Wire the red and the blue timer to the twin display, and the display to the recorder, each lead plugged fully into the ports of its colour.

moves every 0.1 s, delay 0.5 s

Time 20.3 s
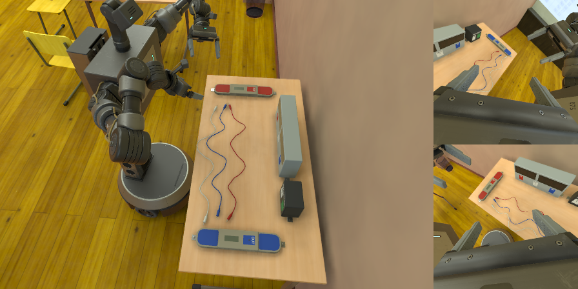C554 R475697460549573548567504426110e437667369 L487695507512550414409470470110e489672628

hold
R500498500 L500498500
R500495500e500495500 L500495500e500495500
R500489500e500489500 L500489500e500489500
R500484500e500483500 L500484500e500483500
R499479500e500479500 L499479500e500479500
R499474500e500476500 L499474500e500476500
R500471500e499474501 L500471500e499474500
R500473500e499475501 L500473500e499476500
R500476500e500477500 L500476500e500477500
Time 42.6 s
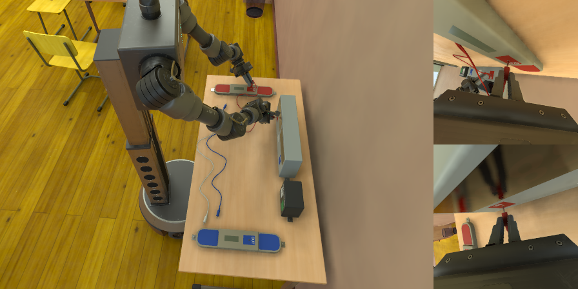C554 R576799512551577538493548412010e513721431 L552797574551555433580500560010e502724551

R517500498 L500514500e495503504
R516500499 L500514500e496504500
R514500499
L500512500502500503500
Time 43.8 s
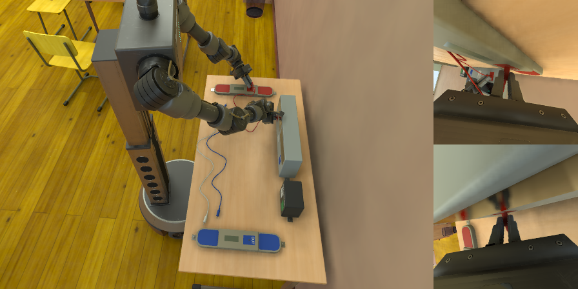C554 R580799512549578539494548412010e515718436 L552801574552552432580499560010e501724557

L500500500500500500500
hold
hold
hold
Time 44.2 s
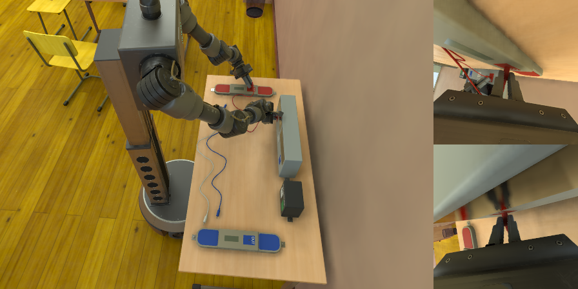C554 R580799512551577538493548412010e514719433 L552801574550555433580500560010e501724553

hold
hold
hold
hold
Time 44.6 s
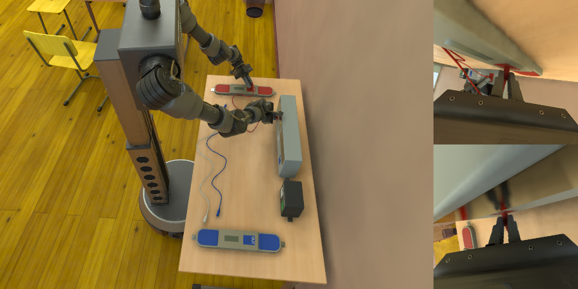C554 R580799512551577538493548412010e514719434 L552801574550555433580500560010e501724553

R498499500500500501512 L500500500500500500512
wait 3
R500500499500500500510 L500500500500500500510
R499499498 L498498501
R496496497500501500500 L496495504501500500500
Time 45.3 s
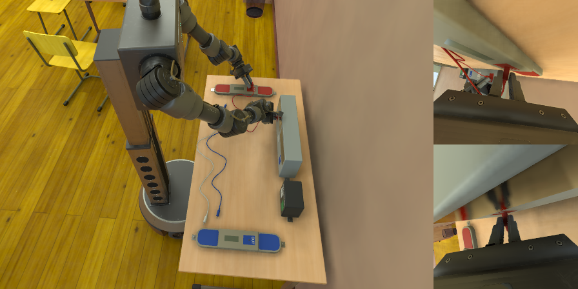C554 R580799512551577538493548412010e514719434 L552801574550555433580500560014e501724554

R489492489500505501500 L489492508505502502500
R479488476500509502500 L482489511510504505500
R471488462500514502500 L478487510514506507500
R466491454500517502500 L479488506515508508500
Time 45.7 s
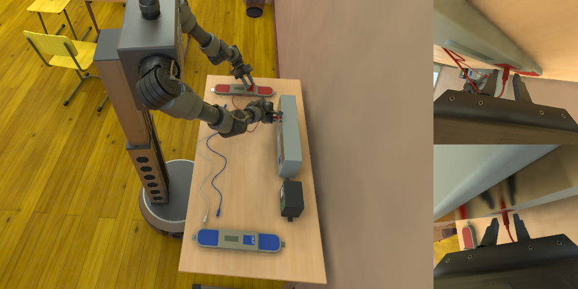C554 R579799511551577538493548412032e514719433 L552801574550555433580500560032e501724554

R466495450500519503500 L480490502516509509500
R466499449500520503500 L481493500516509509500
R467501448500520504500 L481494497516509508500
R466502447500520504500 L481495496515510508500
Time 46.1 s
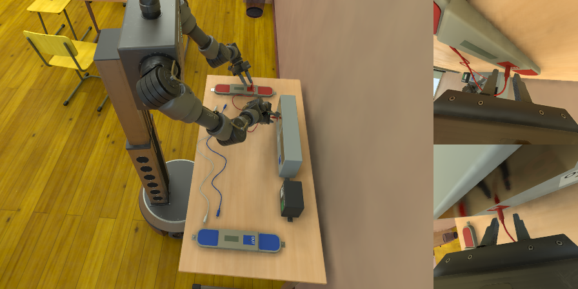C554 R574795506552578534485547413032e513722425 L547798578546563437582499558032e500726550

R468502447500520504500 L481495494515510508500
R467503447500521505500 L482495492515510508500
R469503448500521505500 L482496490515511507500
R469504448499521505492 L482496489515511507492
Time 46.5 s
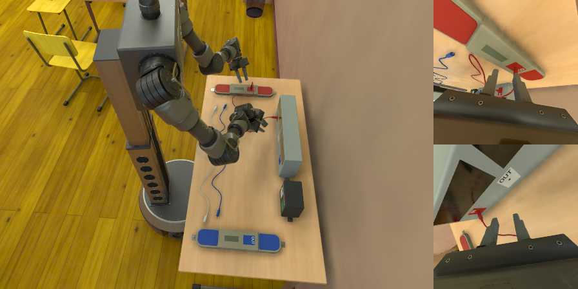C554 R561793486556580520462546420032e506729406 L539794578530580448588497547032e492731540

R470503448498520506500 L482497487515511507500
R470503448498520506500 L482497486515512506500
R470503448498520507500 L482498484515513505500
R471503449497520507500 L482498482515513505500
